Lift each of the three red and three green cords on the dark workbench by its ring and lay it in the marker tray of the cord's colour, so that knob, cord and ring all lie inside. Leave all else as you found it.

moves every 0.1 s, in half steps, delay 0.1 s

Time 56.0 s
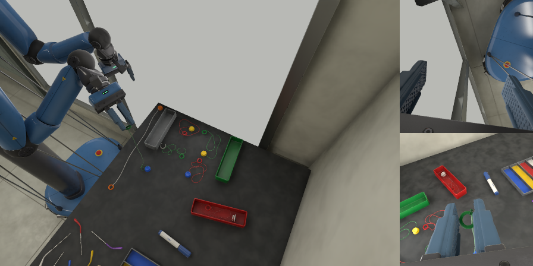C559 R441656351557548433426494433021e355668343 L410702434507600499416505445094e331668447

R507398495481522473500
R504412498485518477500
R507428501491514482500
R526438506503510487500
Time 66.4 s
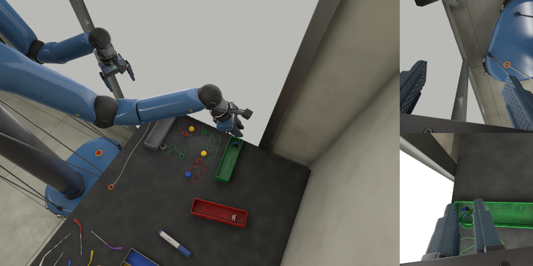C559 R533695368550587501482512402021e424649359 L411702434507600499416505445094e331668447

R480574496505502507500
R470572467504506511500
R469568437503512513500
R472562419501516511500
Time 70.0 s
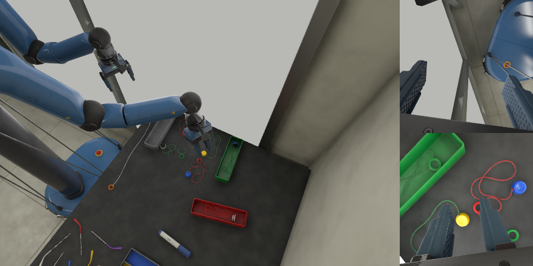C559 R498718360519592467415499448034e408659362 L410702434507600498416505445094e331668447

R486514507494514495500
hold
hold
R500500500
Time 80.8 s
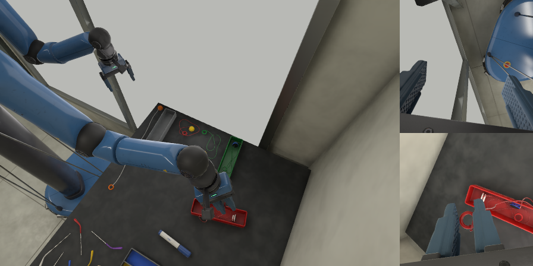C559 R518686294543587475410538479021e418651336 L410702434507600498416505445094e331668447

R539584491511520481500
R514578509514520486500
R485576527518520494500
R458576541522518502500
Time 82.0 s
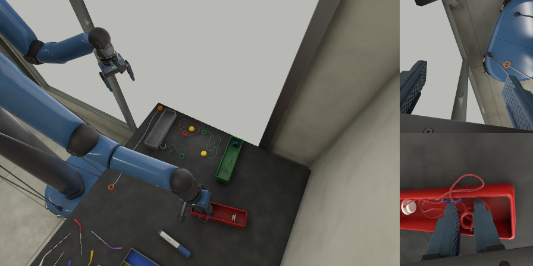C559 R501731306533594487409535524021e408658339 L410702434507600498416505445094e331668447

hold
hold
R498500499
hold
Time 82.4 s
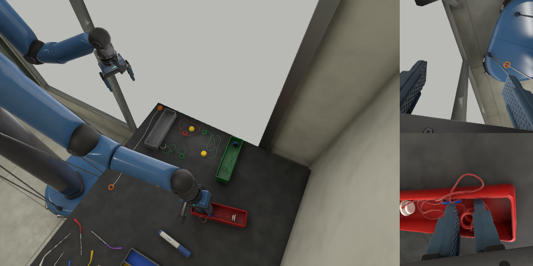C559 R501731306533593487409535524021e408658339 L410702434507600498416505445094e331668447

hold
hold
hold
hold
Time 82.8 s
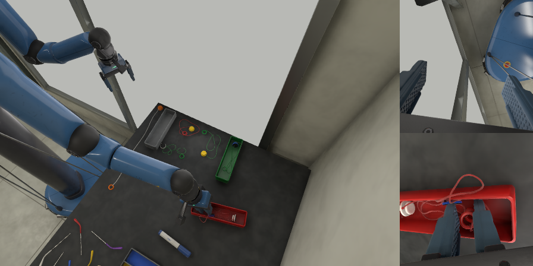C559 R501731305533593487409535524021e408658339 L410702434507600498416505445094e331668447

hold
hold
R500478500
R501454498499498502500
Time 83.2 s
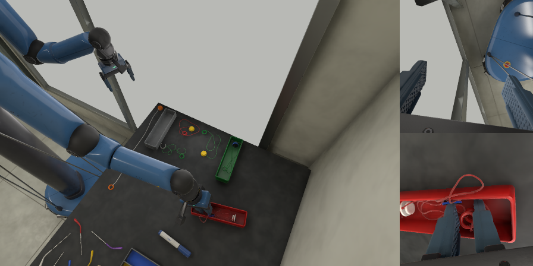C559 R501731306533594487409535524021e408658339 L410702434507600498416505445094e331668447

R505428494494486508500
R508406491486474514500
R513392488481468516500
R514390486479464516500
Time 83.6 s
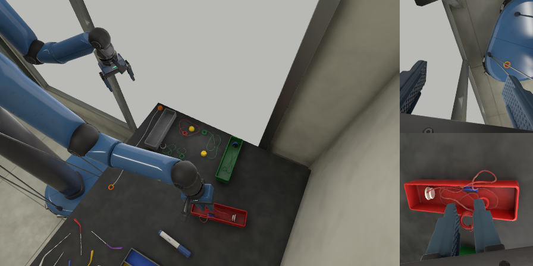C559 R503713304529594484405530509021e409658339 L410702434507600499416505445094e331668447

R516388484478462513500
R514388483480464512500
R514388483479466509500
R513388485479468506500
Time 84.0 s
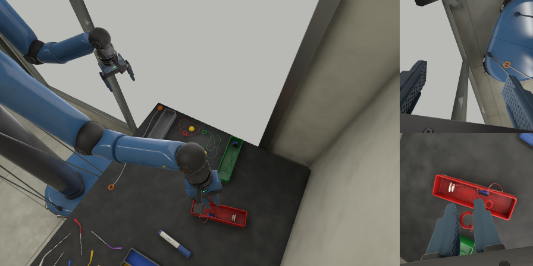C559 R506688300525594477405520478021e416653338 L410702434507600498416505445094e331668447

R510388488482470503500
R511388491484472500500
R511388491484476497500
R509388492484480494500
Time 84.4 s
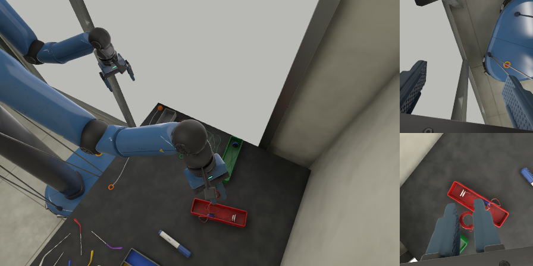C559 R508663298531590470412515455021e422649337 L410702434507600498416505445094e331668447

R507388495486482491500
R505392497489486488500
R503408497492488488500
R503426500495490491500
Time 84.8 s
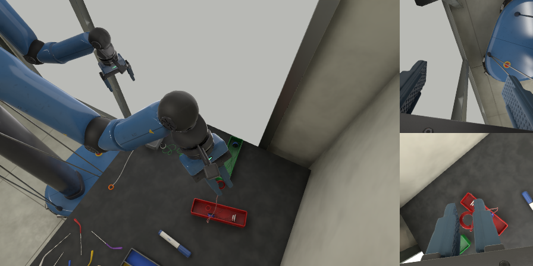C559 R510639297541585466420516442021e428643335 L410702434507600498416505445094e331668447

R511436499498494490500
R518440497500496487500
R523444498502496488500
R527444496503498490500
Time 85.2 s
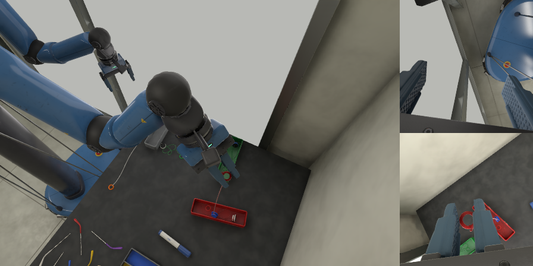C559 R513625297550580467424522438021e432638333 L410702434507600498416505445094e331668447

R528446498504500493500
R528452498504502493500
R528460498505502494500
R528470498504504495500
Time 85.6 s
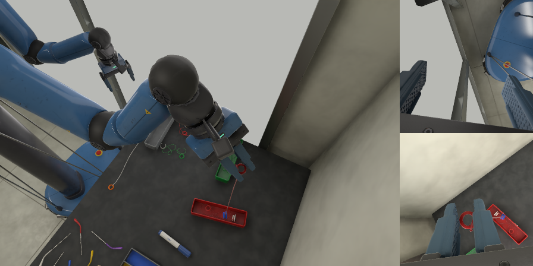C559 R519614296554578469426528439021e438630330 L410702434507600498416505445094e331668447

R528482498503504497500
R528492498503504500500
R527504496503506500500
R527514496503506500500
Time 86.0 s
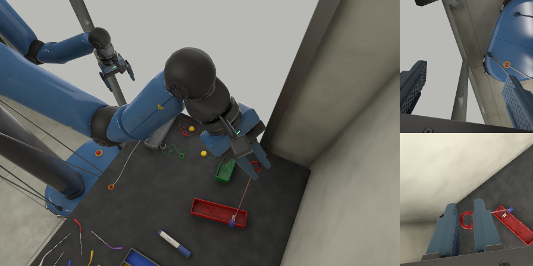C559 R525610295554579470424530443021e442624329 L410702434507600498416505445094e331668447

R525516498502504501500
R520512498500504500500
R510506501
hold
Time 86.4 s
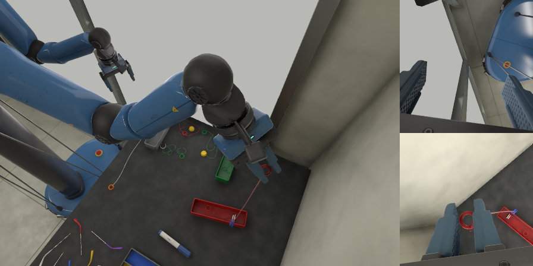C559 R530614295553579469422530446021e444622330 L410702434507600498416505445094e331668447

hold
hold
hold
hold
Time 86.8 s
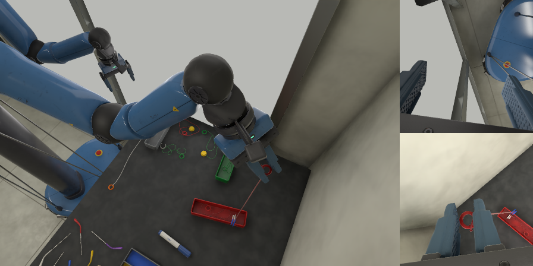C559 R530614295553579468422531446021e444622330 L410702434507600498416505445094e331668447

hold
R500498500
hold
hold
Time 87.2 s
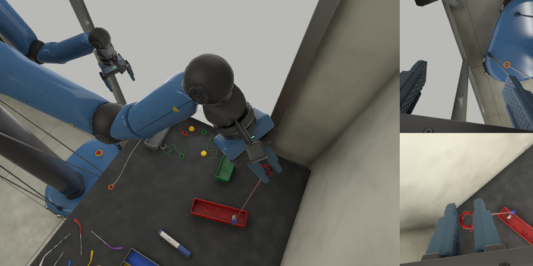C559 R531614295553579469422531446021e444622330 L410702434507600498416505445094e331668447

hold
hold
hold
hold
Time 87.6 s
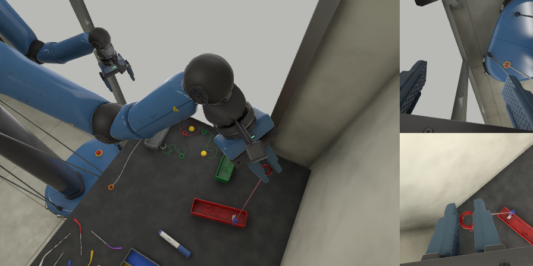C559 R530614295553579469422531446021e444622330 L410702434507600498416505445094e331668447

hold
hold
hold
hold
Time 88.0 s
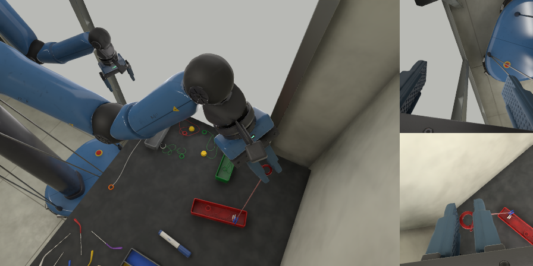C559 R530614295553579469422531446021e444622330 L410702434507600498416505445094e331668447

hold
hold
hold
hold
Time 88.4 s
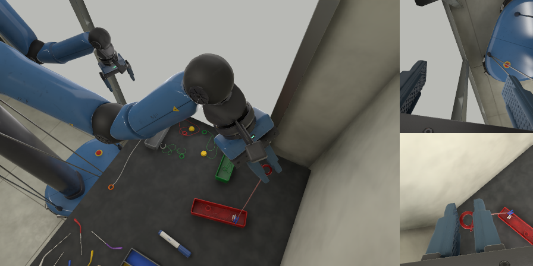C559 R530614295553579469422531446021e444622330 L410702434507600498416505445094e331668447

hold
hold
hold
hold
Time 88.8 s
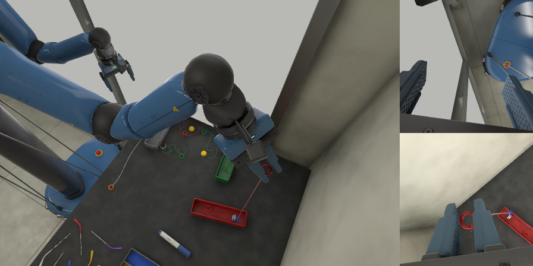C559 R530614295553579469422531446021e444622330 L410702434507600498416505445094e331668447

hold
hold
hold
hold
hold
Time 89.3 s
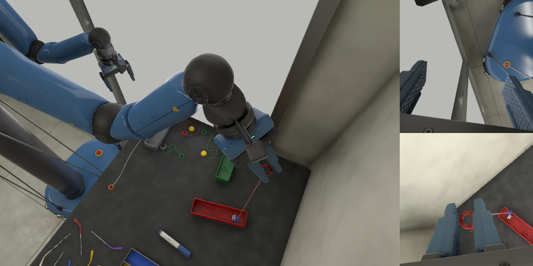C559 R530614295553579469422531446021e444622330 L410702434507600498416505445094e331668447

hold
hold
hold
hold
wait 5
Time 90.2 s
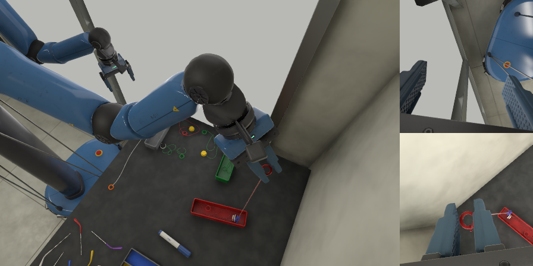C559 R530614295553579469422531446021e444622330 L410702434507600498416505445094e331668447

hold
hold
hold
hold
hold
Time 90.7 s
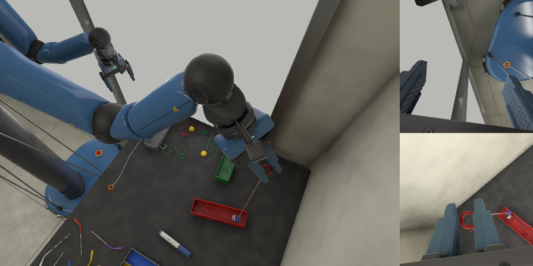C559 R530614295553579469422531446021e444622330 L410702434507600498416505445094e331668447

hold
hold
hold
hold
hold
